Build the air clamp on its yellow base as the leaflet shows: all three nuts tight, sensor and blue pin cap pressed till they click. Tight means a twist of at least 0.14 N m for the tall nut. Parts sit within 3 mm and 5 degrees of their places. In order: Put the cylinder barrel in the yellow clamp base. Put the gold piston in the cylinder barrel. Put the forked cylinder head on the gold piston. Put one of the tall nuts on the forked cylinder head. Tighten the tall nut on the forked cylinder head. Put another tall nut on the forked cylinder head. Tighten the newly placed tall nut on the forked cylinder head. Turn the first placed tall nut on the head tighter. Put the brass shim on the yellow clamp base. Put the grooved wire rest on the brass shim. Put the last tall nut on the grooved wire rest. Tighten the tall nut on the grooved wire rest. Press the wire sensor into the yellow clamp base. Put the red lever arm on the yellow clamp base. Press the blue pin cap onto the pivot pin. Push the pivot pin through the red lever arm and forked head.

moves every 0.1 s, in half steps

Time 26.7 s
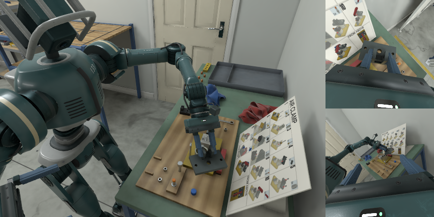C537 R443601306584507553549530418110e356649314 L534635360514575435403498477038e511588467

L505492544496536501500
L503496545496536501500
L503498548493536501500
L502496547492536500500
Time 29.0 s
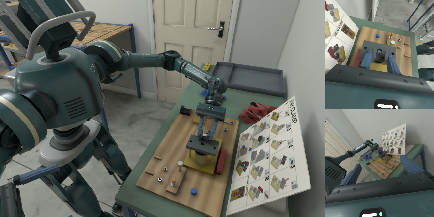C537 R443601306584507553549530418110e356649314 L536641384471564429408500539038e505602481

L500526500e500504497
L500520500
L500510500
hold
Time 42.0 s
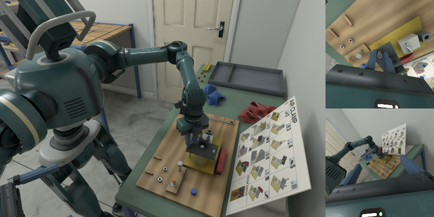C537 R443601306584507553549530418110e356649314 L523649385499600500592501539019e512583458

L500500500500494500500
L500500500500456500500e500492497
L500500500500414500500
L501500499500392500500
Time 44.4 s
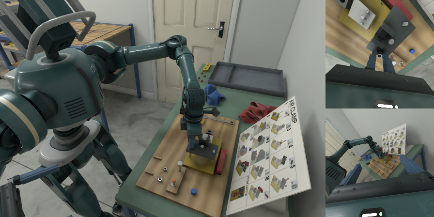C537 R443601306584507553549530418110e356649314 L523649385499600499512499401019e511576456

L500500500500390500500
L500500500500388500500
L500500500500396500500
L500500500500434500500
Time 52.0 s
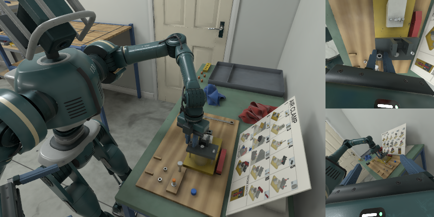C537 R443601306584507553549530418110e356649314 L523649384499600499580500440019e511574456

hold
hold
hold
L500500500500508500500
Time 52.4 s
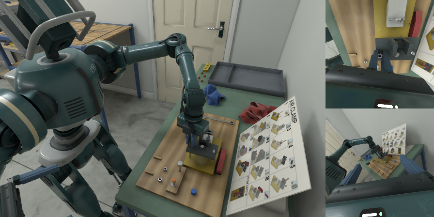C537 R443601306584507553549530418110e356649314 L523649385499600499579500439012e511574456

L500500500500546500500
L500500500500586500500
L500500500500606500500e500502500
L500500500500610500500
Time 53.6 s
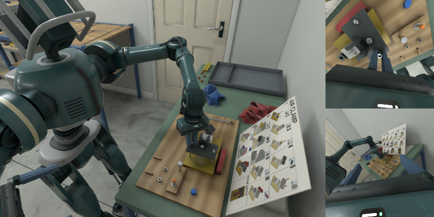C537 R443601306584507553549530418110e356649314 L523649384499600500404499473012e512578456

L500500500499612501500
L500500500499612501500
L500500500500612500500
L500500500500610500500
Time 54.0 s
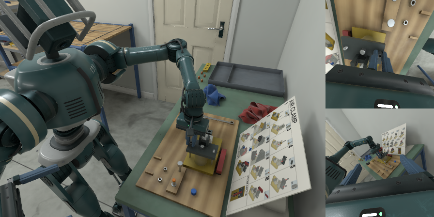C537 R443601306584507553549530418110e356649314 L523649384499600500414499551012e512580457

L500500500499610501500
L500500500499612501500e500500503
L501500499500612500500
L501500499500612500500
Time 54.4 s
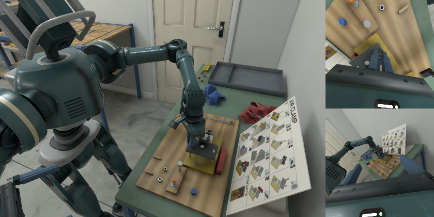C537 R443601306584507553549530418110e356649314 L523650385499600500477500597012e512581457

L501500499500612500500
L501500499499610499500
L501500499499610499500
L501500499500612500500
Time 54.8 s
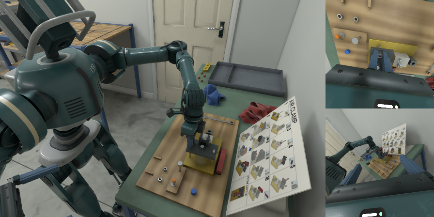C537 R443601306584507553549530418110e356649314 L523650385499600500554501584012e512582457

L501500499500612500500e500498497
L501500499500604500500
L501500499500566500500
L501500499500526500500
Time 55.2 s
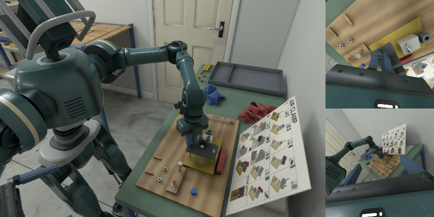C537 R443601306584507553549530418110e356649314 L523650385499600500592501539012e512583457

hold
hold
L501500499499498501510
L501500499499498501507
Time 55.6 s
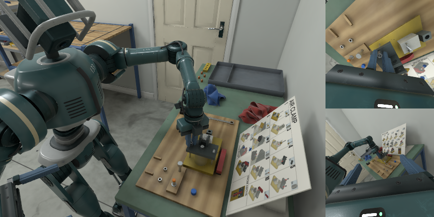C537 R443601306584507553549530418110e356649314 L523649385499600499592502538020e512583457

L500500500500500500500
hold
L500500500500492500500
L500500500500454500500
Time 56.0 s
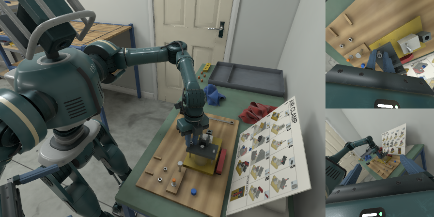C537 R443601306584507553549530418110e356649314 L523650384499600499590501543019e512583458

L500500500500414500500
L500500500500394500500
L500500500500390500500e500494497
L500500500500388500500
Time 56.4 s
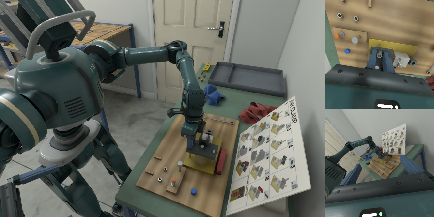C537 R443601306584507553549530418110e356649314 L523650385499600499536501593019e512582458

L500500500500388500500
L500500500500388500500e499492499
L500500500500390500500
L499500499500390500500
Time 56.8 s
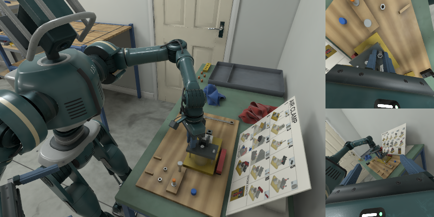C537 R443602306584507553549530418110e356650313 L523650384499600499458500591019e512581457

L500500500500388500500
L500500500500388500500
L500500500500388500500e500494500
L500500500500390500500
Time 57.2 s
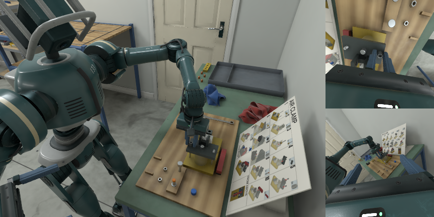C537 R443601306584507553549530418110e356649313 L523649384499600499405500532019e512580457

L500500500500390500500
L499502501500388500500e499490499
L500500500500388500500
L500500500500388500500
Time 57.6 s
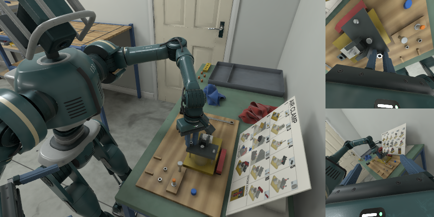C537 R443602306584507553549530418110e356649314 L523650384499600500411499454019e512579457

L501500501500390500500
L500500500500390500500
L500498500500388500500e499488499
L500500500500388500500
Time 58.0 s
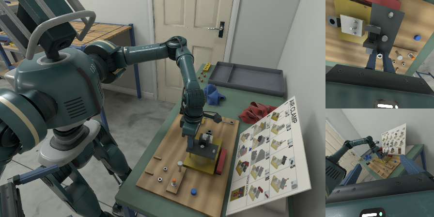C537 R443601306584507553549530418110e356649314 L523649385499600499472499404019e512577456

L500500500500390500500
L500502500500390500500
L500500500500388500500
L500498500500388500500e497484497
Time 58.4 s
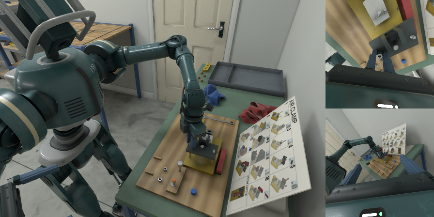C537 R443601306584507553549530418110e356649314 L523650385499600499550500413019e511576456

L500498500500396500500
L499500499500434500500
hold
L500500500501496501500
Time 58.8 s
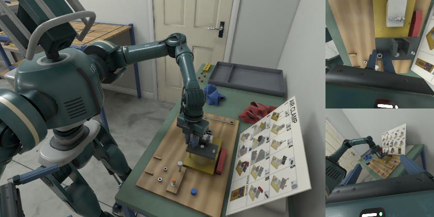C537 R443601306584507553549530418110e356649314 L523650384499600499579500439019e511574456

L501500501501500501481
L500500500500500500500
hold
hold
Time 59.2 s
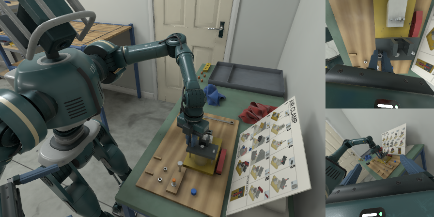C537 R443601306584507553549530418110e356649314 L523650384499600499580501440012e511574455

L500500500500508500500
L500500500500546500500
L500500500500586500500
L500500500500606500500
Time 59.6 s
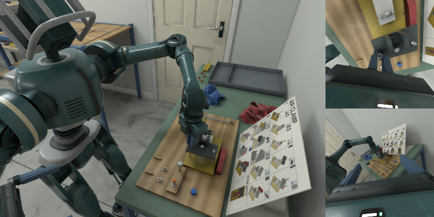C537 R443601306584507553549530418110e356649314 L523650385499600500549500413012e511575456

L500500500500610500500
L500500500499612501500
L500500500499612501500
L500500500500610500500e500500500
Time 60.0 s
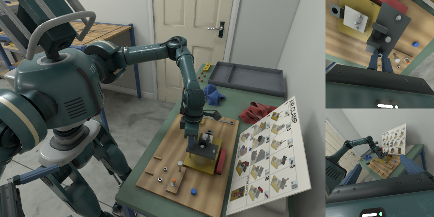C537 R443601306584507553549530418110e356649314 L523650385499600500471499404012e512578456

L500500500499610499500
L500500500499612499500
L500500500500612500500
L500500500500610500500
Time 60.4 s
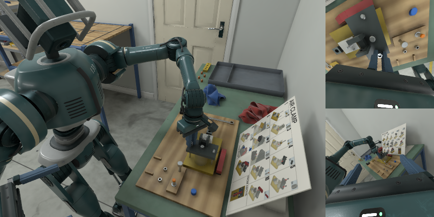C537 R443601306584507553549530418110e356649314 L523650385499600499411499455012e512578457

L500500500500610500500
L500500500500612500500
L500500500500612500500e500502500
L500500500500612500500
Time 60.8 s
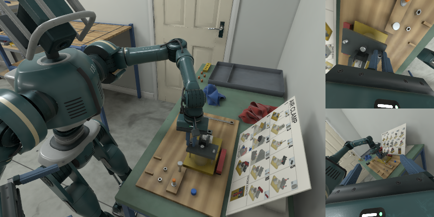C537 R443602306584507553549530418110e356649314 L523650385499600500406499533012e512580457

L500500500499612501500
L500500500499610501500
L500500500500610500500
L501500499500612500500e500500500
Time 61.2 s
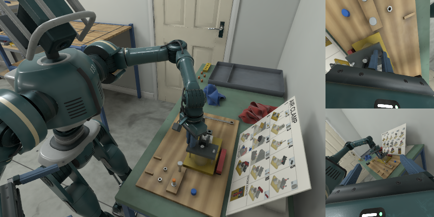C537 R443601306584507553549530418110e356649314 L523650385499600499458500591012e512581457

L501500499500612500500
L501500499500610500500
L501500499500610500500
L501500499499612499500
